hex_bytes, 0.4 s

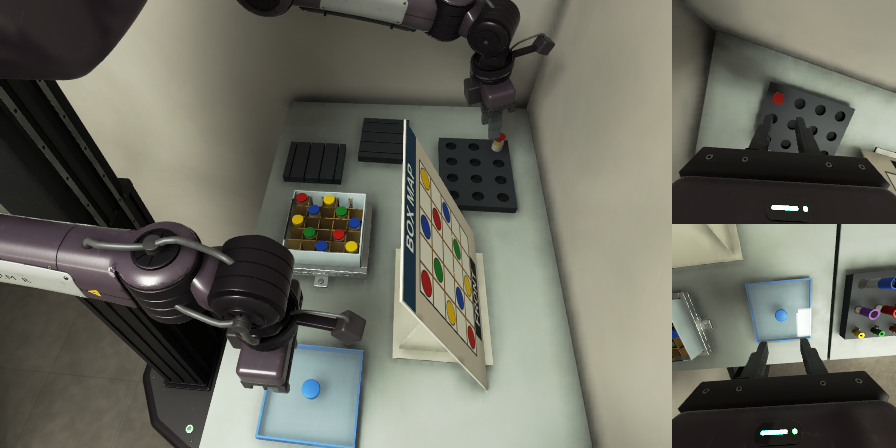R -94 566 204, -1 100 0, -11 0 -99, 46. L 263 616 676, 19 98 1, 11 -1 -99, 32. Base. Camera 708, -4 80 59, 100 5 0

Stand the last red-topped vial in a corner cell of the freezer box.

80080080080080080095392D7829188207F27BAB47800800800
